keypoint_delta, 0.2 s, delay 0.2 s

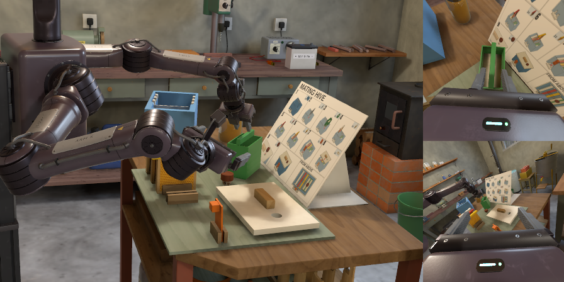R 49 420 1257, 39 15 91, 84 34 -42, 110. L 143 597 1991, 29 74 60, 90 0 -43, 35. Base. Camera 792, 2 31 95, 100 -5 0

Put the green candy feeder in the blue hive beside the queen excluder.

R500500500500500500500500500 L501503503 B500500500
